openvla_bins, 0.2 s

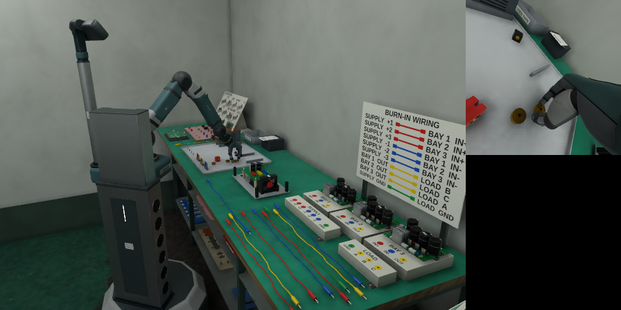R 16 29 2062, 3 94 33, 81 -22 54, 10, tips 15 28 124, 15 63 125, 6 44 69. Base. Camera 1527, -3 -94 -33

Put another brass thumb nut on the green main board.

128 124 127 128 128 128 0 128 128 128 128 128 128 128 128 126 128 128 128
